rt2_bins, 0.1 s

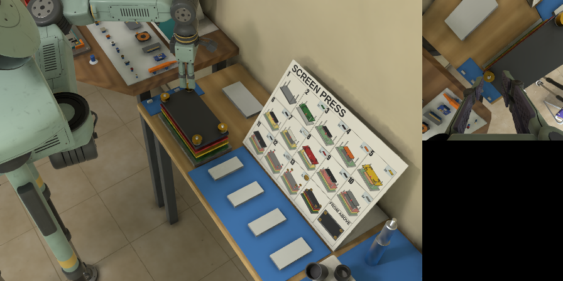R 625 136 138, 0 0 -100, -63 -77 0, 36. Camera 154 -799 1099, 32 55 -77, 86 -51 -1

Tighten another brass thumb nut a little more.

0 128 130 124 128 128 171 178
